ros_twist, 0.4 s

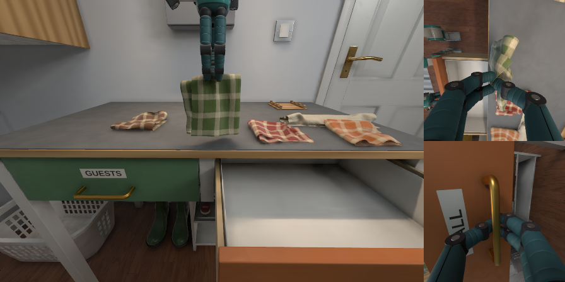R 259 -268 42, 91 -1 -41, -41 0 -91, 0, tips 0 -4 143, 12 3 145, -12 3 145. L 523 -2 339, 1 0 -100, 100 -2 1, 0, tips 0 6 142, 12 -6 144, -12 -6 144. Base. Head 0 25. Camera 192 0 345, 91 0 -42, 0 -100 0

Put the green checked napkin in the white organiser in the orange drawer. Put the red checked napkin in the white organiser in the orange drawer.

right_twist: {linear: {x: -0.067, y: -0.002, z: 0.000}, angular: {x: -0.02, y: -0.01, z: 0.02}}
right_gripper: {position: 0.000}
right_thumb: {thumb_x: 0.000, thumb_y: 0.000, thumb_z: 0.000}
right_index: {index_x: 0.000, index_y: 0.000, index_z: 0.000}
right_middle: {middle_x: 0.000, middle_y: 0.000, middle_z: 0.000}
left_twist: {linear: {x: 0.000, y: 0.000, z: 0.000}, angular: {x: 0.00, y: 0.00, z: 0.00}}
left_gripper: {position: 0.000}
left_thumb: {thumb_x: 0.000, thumb_y: 0.000, thumb_z: 0.000}
left_index: {index_x: 0.000, index_y: 0.000, index_z: 0.000}
left_middle: {middle_x: 0.000, middle_y: 0.000, middle_z: 0.000}
cmd_vel: {linear: {x: 0.000, y: 0.000}, angular: {z: 0.000}}
head: {pan: 0.00, tilt: 0.00}
